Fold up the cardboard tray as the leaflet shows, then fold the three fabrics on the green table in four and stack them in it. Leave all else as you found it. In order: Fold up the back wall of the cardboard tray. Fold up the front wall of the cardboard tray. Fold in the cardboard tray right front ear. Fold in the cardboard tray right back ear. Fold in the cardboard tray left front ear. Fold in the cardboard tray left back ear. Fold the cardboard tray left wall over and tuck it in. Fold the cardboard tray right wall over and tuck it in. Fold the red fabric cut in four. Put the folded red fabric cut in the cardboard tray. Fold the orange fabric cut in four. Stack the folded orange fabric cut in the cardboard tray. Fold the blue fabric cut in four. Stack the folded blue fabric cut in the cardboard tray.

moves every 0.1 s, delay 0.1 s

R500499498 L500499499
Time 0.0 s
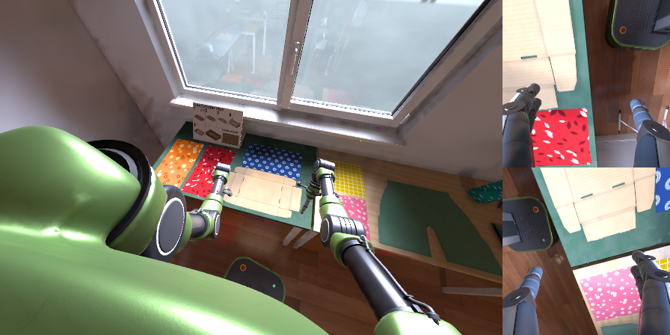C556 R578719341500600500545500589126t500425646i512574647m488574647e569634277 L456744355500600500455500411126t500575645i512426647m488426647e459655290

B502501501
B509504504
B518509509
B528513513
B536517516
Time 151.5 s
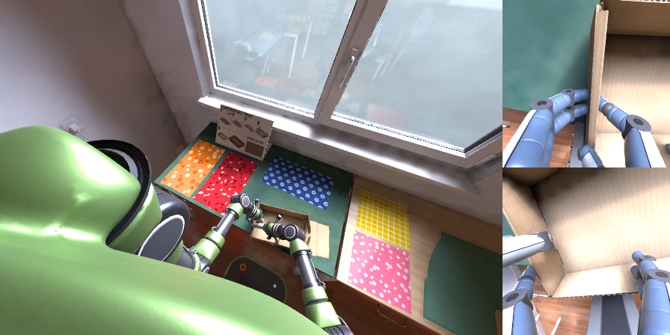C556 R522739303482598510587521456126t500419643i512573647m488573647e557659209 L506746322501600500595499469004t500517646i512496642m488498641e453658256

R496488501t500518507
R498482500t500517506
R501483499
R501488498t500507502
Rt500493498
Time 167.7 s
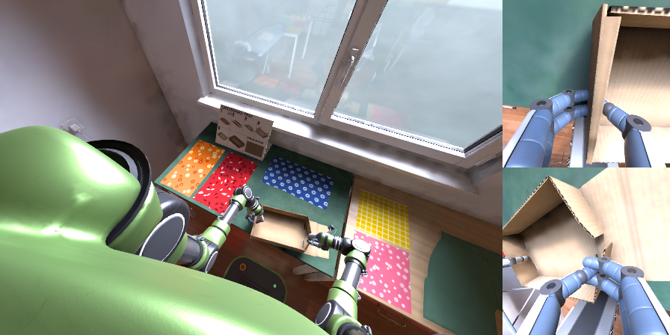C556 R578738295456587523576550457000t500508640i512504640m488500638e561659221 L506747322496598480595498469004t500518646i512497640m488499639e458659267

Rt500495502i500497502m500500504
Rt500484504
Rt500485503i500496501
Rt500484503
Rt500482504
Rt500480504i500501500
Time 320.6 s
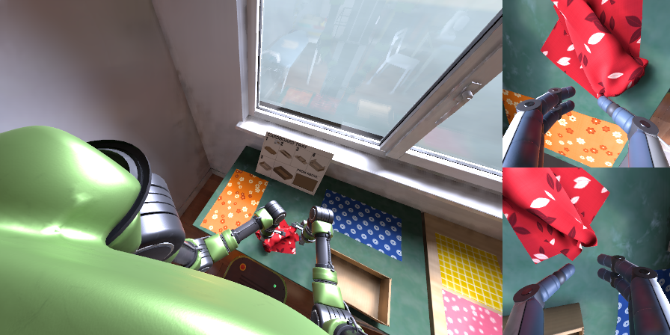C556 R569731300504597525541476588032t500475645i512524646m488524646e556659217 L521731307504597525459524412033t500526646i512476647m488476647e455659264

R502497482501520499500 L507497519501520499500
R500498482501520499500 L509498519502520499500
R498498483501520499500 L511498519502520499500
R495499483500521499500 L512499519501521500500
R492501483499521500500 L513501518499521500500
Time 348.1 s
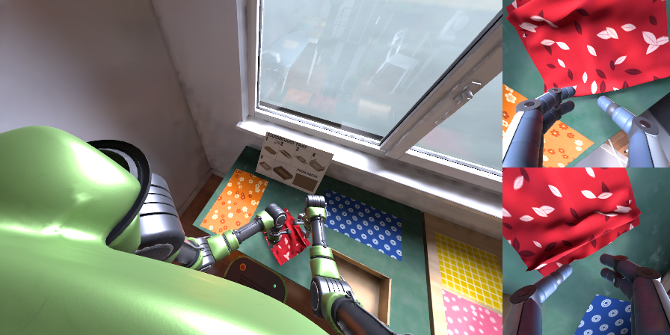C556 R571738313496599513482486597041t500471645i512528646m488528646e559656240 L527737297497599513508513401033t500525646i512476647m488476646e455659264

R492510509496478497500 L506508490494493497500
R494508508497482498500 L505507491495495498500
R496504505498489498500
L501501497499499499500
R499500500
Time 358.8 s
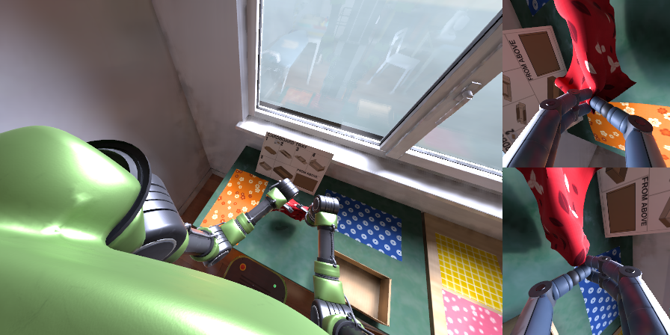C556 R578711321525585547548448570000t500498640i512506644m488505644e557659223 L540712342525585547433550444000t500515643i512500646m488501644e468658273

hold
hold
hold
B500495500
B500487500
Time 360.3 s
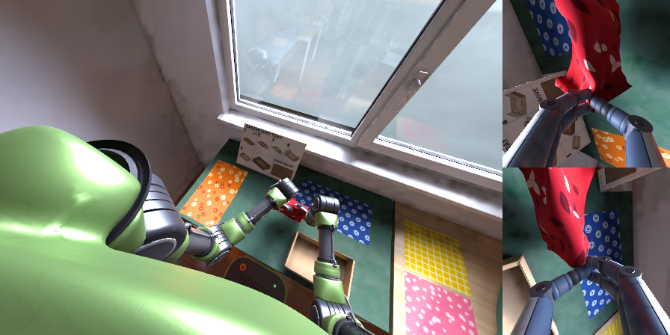C556 R578711321525585547548448570000t500498640i512506644m488505644e560659221 L540712342525585547433550445000t500515643i512500646m488501644e472658272

B498433500
B498436501
B498441501
B498447501
B499454500
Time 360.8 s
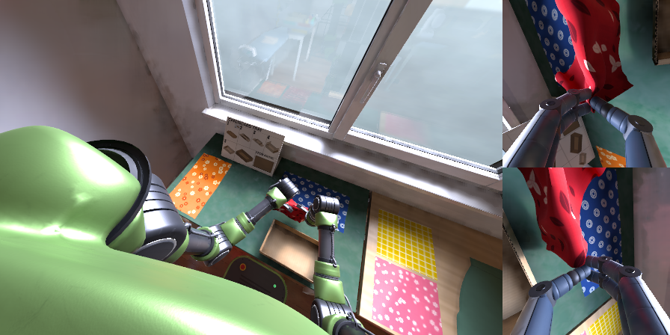C556 R577712322524585547548448570000t500498640i512506644m488505644e559659222 L539712342525585547433550445000t500515643i512500646m488501644e470658273

B499461500
B499470500
B499479500
B499490500
hold
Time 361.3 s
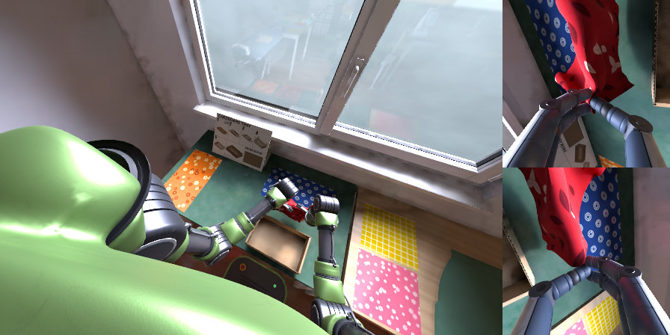C556 R577712322524585547548448570000t500498640i512506644m488505644e556659224 L539712342525585547433550445000t500515643i512500646m488501644e467658274

R497499500500500499500
hold
hold
hold
R501500498
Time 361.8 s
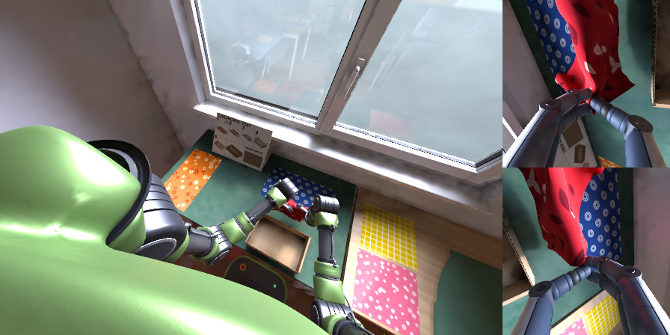C556 R578711321525585547548447570000t500498640i512506644m488505644e558659223 L540712342525585547433550445000t500515643i512500646m488501644e469658273

hold
R499499499
hold
hold
hold
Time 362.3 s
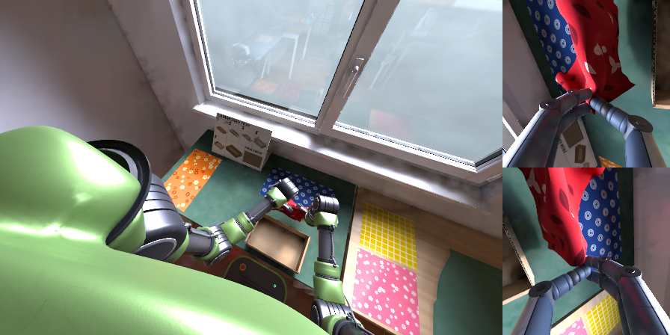C556 R578711322525585547548447570000t500498640i512506644m488505644e557659223 L540712342525585547433550445000t500515643i512500646m488501644e469658274

hold
hold
hold
hold
hold
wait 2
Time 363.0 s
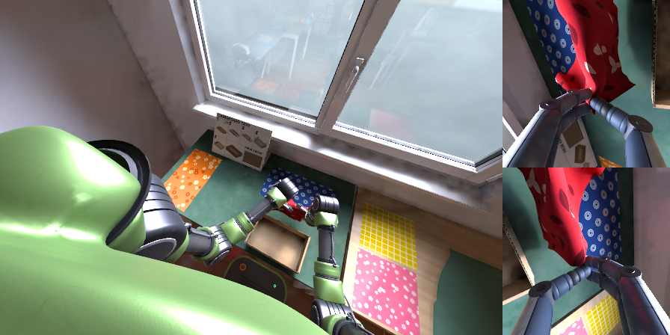C556 R578711322525585547548447570000t500498640i512506644m488505644e557659223 L540712342525585547433550445000t500515643i512500646m488501644e468658274

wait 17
R497505496499500501500 L496504497498500501500
R494511493497500502500 L494509494497501502500
R491515490496500502500 L491513491496501503500
R490514489495501502500 L490513489496501503500
R490511486496501502500i500482491 L490511487496500502500
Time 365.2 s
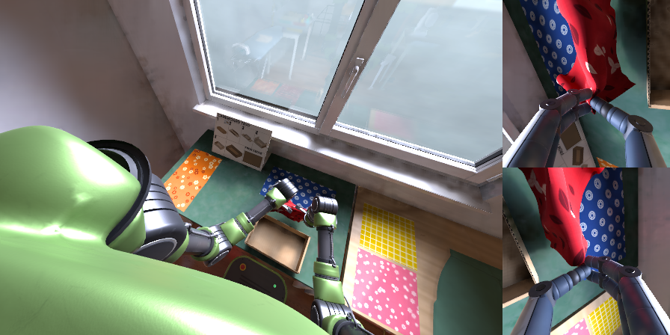C556 R576715320523587544549450572000t500498640i512506644m488505644e557659222 L538715340523587544432547443000t500515643i512500646m488501644e468658273

R490508484496500502500 L490508486497500502500
R490505482497500502500 L490505484497500502500
R490503481 L490502482
R491502481498500501500 L490501481498500501500
R491502481498500501500 L490502481498500501500
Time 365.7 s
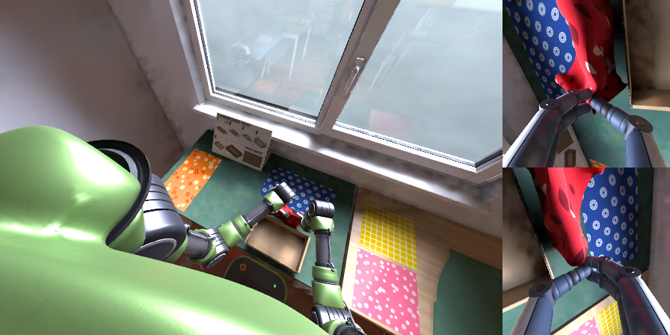C556 R571718313521589540551455574000t500497640i512506645m488505644e556659218 L534718333521589540431542441000t500515643i512500646m488501644e464658270

R491502481498500501500 L490502481498500501500
R490503480498500501500 L490503482498500501500
R490504480498500502500 L490504481498501501500
R490505480497500502500 L490504481498501501500
R490506479 L489506480497501502500
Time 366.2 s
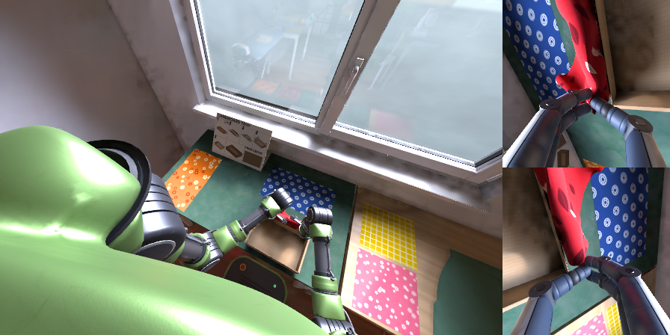C556 R568719306520591537551458575000t500498640i512506645m488505644e556659212 L530719326520591537430540440000t500515643i512500646m488501644e460659267

R490506479497500501500 L489506480497500502500
R490507479497500501500 L489507479497500502500
R490508479497500502500 L489507479497500501500
R489508479496500502500 L489508480497500502500
R489509478496500502500 L489509480496500502500
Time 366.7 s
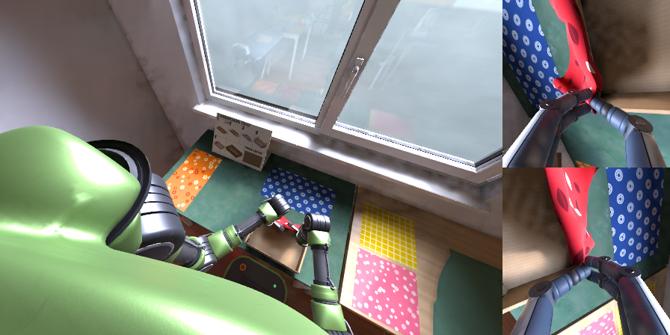C556 R564723297518593533552463577000t500498640i512506645m488505644e555658206 L526722317518593533429535439000t500515643i512500646m488501644e455659264

R489509479496500502500 L489510480496500502500
R490511479496500502500 L490510480496500502500
R490511479495500503500 L490511480495500502500
R490512479495500503500 L490512480495500503500
R490513480494500503500 L490513480494500503500
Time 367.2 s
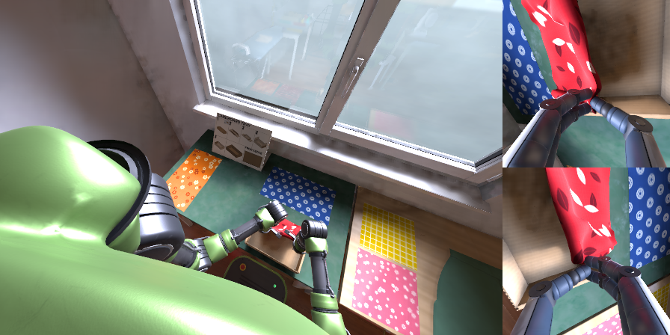C556 R560726289515595528553469578000t500498640i512506645m488505644e555658202 L522726310515595528428530437000t500515643i512500646m488501644e452659262

R491514480493500504500 L490513481494500504500
R491515481493500504500 L490514481493500504500
R491515481492500504500 L490515482492501504500
R491516481492500504500 L491516482492501504500
R492515483492499504500 L491516484492500504500
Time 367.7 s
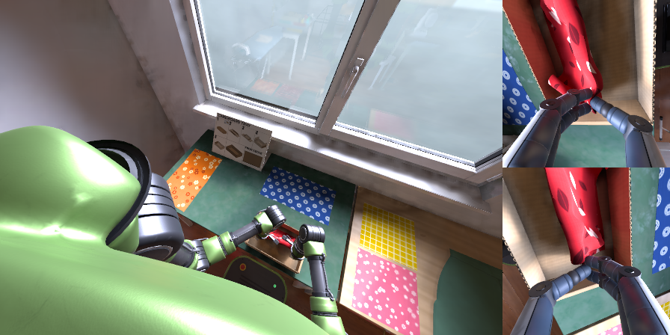C556 R556733282510598518555479581000t500498640i512506645m488505644e555658201 L518732302510598519427520435000t500515643i512500646m488501644e451659262

R494511487 L494511488494500503500
R496506493497500502500
hold
L499500499
hold
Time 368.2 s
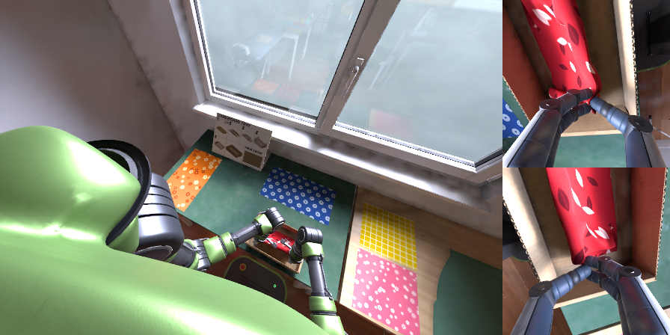C556 R554736278507599513555486582000t500498640i512506645m488505644e555658202 L516736298507599512426513434000t500515643i512500646m488501644e452659263

hold
hold
hold
hold
R500499499
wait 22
R499506497498500501500 L498505497498500501500
R498512495496500502500 L497512495496500502500
R497517493494500503500 L497517494495500503500
R497518493494500503500 L496518494494500504500
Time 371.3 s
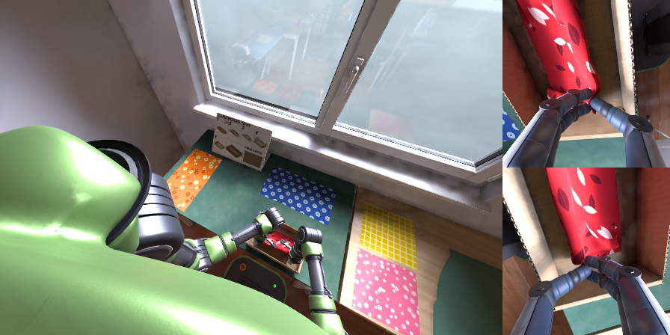C556 R553739277505599509555490583000t500498640i512506645m488505644e556658204 L516739297505599509426510433000t500515643i512500646m488501644e453659263

R497518493494500504500 L496518493494500504500
R497517493494500503500 L496517493494500503500
R498512495 L497512495496500502500
R498506497498500501500
R499502498
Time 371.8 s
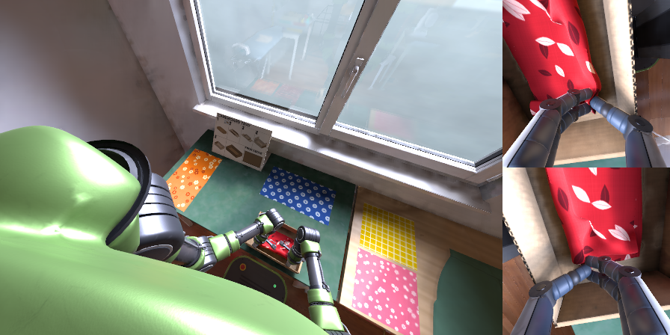C556 R552746274501600502556498583000t500498640i512506645m488506644e556658208 L514745295501600502426502432000t500515643i512500646m488501644e457659265

hold
hold
hold
L499500499
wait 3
Rt500514492i500484491m500485492 Lt500479490i500518489m500515491
Rt500502499i500496497m500497498 Lt500490496i500503496m500501497
R500499500t500485505i500511501m500512502 L499500500t500504501i500484500m500483501
Rt500477506i500517502m500518503 Lt500511503i500479501m500477502
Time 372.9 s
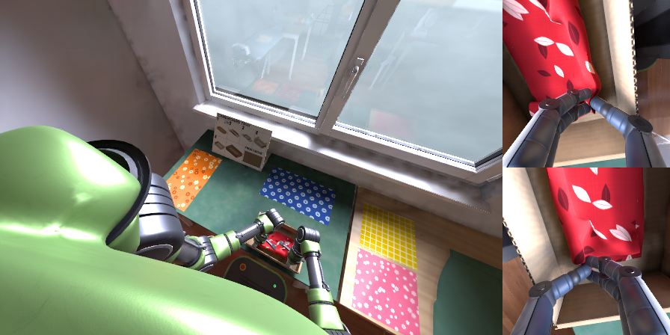C556 R552746274501600501556498583000t500493642i512510645m488510645e556658208 L514745295500600502426502432003t500514642i512494645m488494644e457659265

Rt500475506i500518502m500519502 Lt500514504i500476501m500475503
Ri500511501m500511501 Li500485501m500485502
Rt500495500 Lt500504501m500494501
Lt500500499i500499500m500499500
Rt500502500 Lt500499499
L500499500t500499500
R500499499t500501500
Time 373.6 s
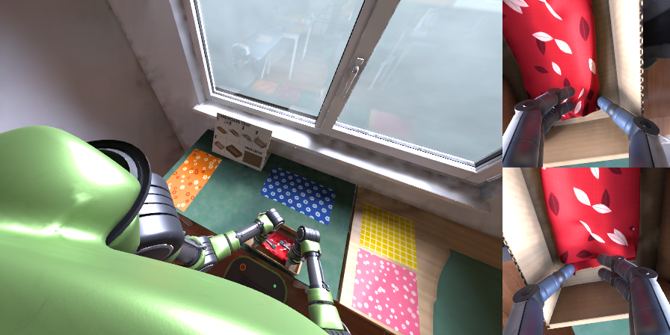C556 R552745274501600502556498583032t500475646i512524647m488524647e556659208 L514745295501600502426502432032t500525646i512476646m488476647e457659265

L500498500
R501499500m500499500
L499498500
L499499500
R500498500
R501494500502500499500 L499495501501499499500
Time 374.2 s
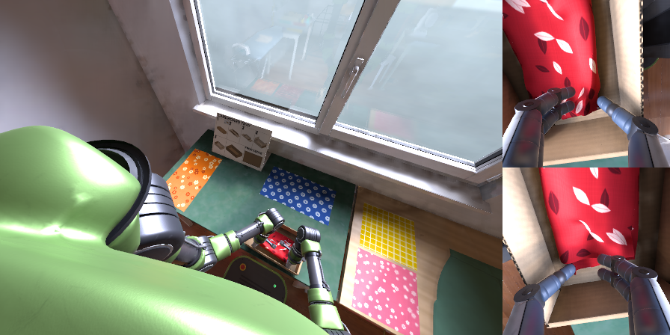C556 R553745275501600502556498583032t500475645i512524647m488524647e556659208 L514745295501600502426502432032t500525646i512476646m488476646e457659265

R503485501505499497500 L499485503504497497500
R505477500508498496500 L497477505508494496500
R506473501509497495500 L496473506510492494500
R507473500510497494500 L495473507510491494500
R508474501510498494500 L494474508509491493500
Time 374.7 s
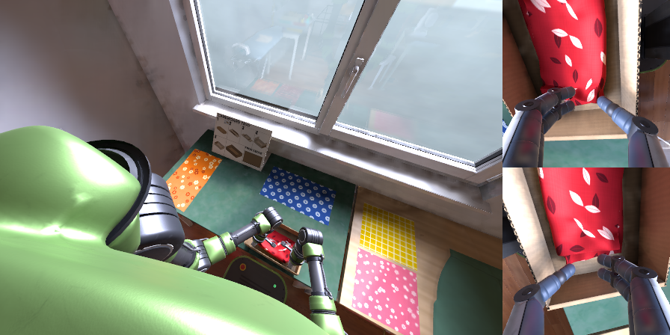C556 R555736276507599513553485584032t500475645i512524647m488523647e555658201 L513736298507599513433514427032t500525646i512476646m488476647e450658261

R509476501509498494500 L493476510508490494500
R510478501508498495500 L491478511508490494500
R510479501508497495500 L491479512508490493500
R510480501508497495500 L490480512508490493500
R510480501509497494500 L490480511508491493500
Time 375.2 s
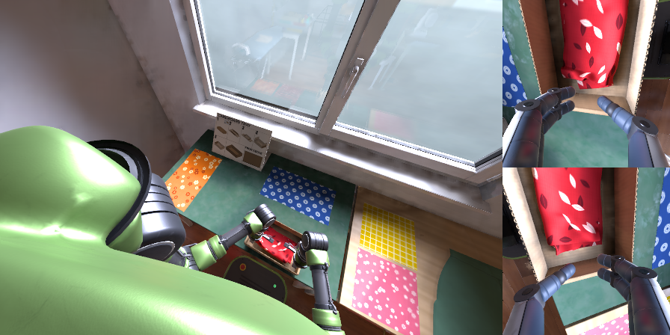C556 R559727276513596524549473583032t500475645i512524647m488523647e555656192 L510727303513596524445527421032t500525646i512476646m488476647e442657255

R510480501508497494500 L490480511507491493500
R509483501507498495500 L492483509506492494500
R506489500 L495488506
hold
R500498500501500499500 L499498501501499499500
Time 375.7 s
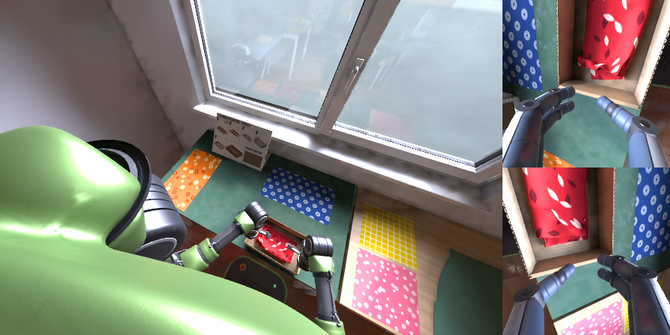C556 R563721277517593533545463582032t500475645i512524647m488523647e554655188 L508721307517593533455537418032t500525646i512476646m488476647e438656251

hold
hold
R500500499
B501504500
B502511500
B503519500
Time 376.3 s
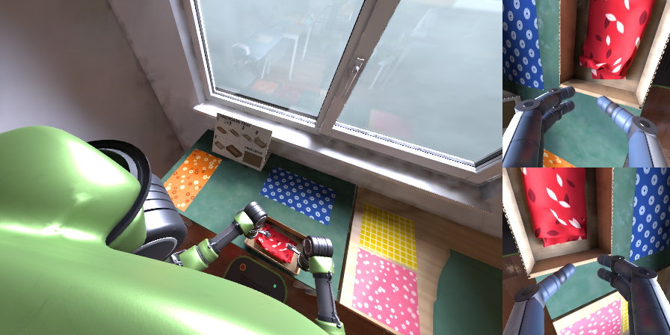C556 R562721278518593533544462581032t500475645i512524647m488523647e553654189 L507721307517593533456538418032t500525646i512476646m488476647e436655252

B504527500
B505535500
B507542500
B508548500
B509554500
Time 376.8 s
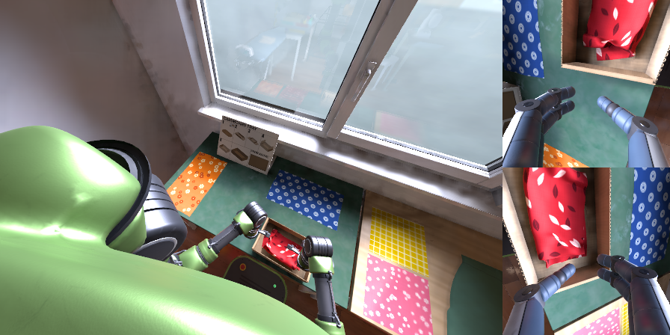C556 R562721278518593533544462581032t500475645i512524647m488523647e554654188 L507721307517593533456538418032t500525646i512476646m488476647e437655251

B509560500
B510564501
B511567501
B511570500
B511571500
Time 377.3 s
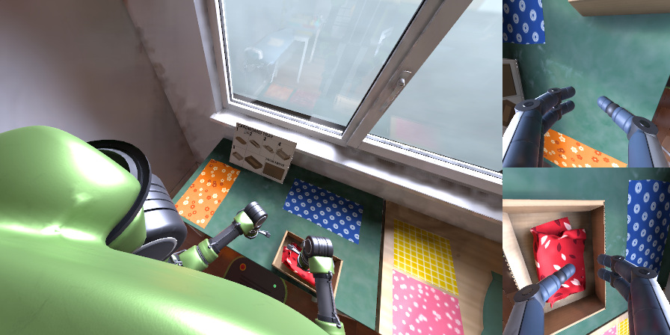C556 R563721277518593533544462581032t500475645i512524647m488523647e551654190 L508721307517593533456538418032t500525646i512476646m488476647e434655253

B511571500
B512571500
B511570500
B511567500
B510563501
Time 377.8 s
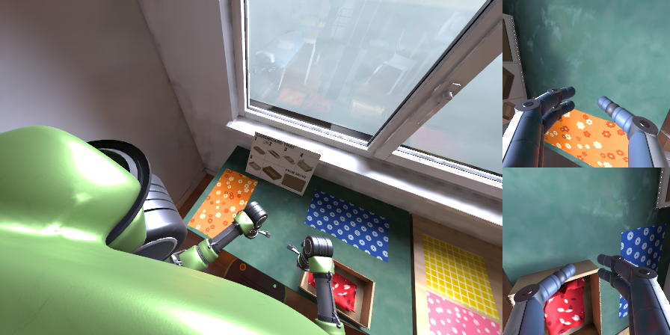C556 R563721277518593533544462581032t500475645i512524647m488523647e552654189 L508721307518593533456537418032t500525646i512476646m488476647e435655252

B509558501
B508553500
B508547500
B507541500
B505533500
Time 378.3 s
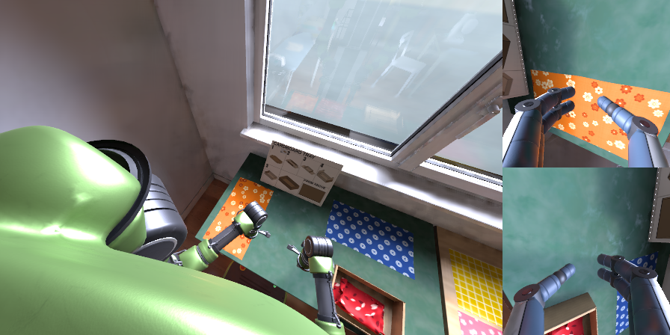C556 R563721277518593533544462581032t500475645i512524647m488523647e554654188 L508721307518593533456537418032t500525646i512476646m488476647e437655251

B504526500
B503517500
B502509500
hold
hold
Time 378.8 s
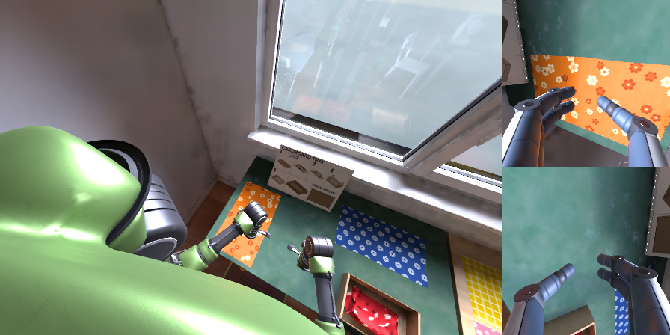C556 R563721277518593533544462581032t500475645i512524647m488523647e555654187 L508721306518593533456537418032t500525646i512476646m488476647e439655250

hold
hold
hold
R497500502 L497500502
R488502511499500500500 L491503509499500500500
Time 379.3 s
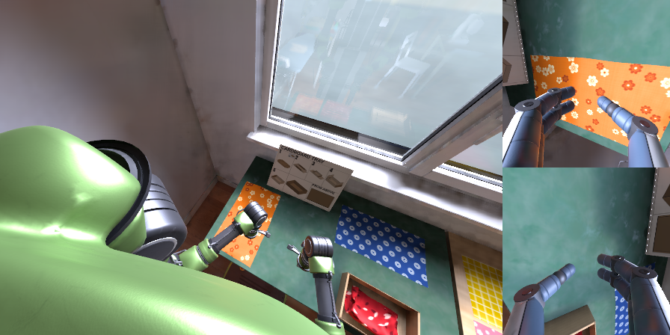C556 R563721277518593533544462581032t500475645i512524647m488523647e554654188 L508721307517593533456538418032t500525646i512476646m488476647e438655250

R478505522498499501500 L484506518498500500500
R470507531497499501500 L478509525497499501500
R467508535497499502500 L475509529
R466508536497499502500 L474509529498499502500
R466508536497499502500 L474508529498499502500
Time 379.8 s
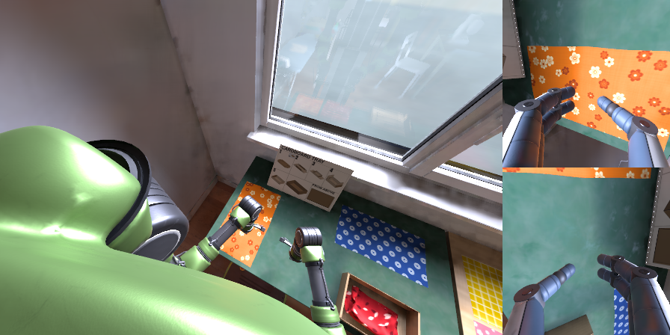C556 R551724289517594530544466583032t500475645i512524647m488523647e558658201 L499724317517594530456534417032t500525646i512476646m488476647e443656248

R466508535 L474508528498499502500
R466509535498499502500 L474509528498499502500
R467510533497499502500 L475510528497499502500
R468511533496499503500 L476511527496499503500
R470514531494499504500 L477514526494499504500
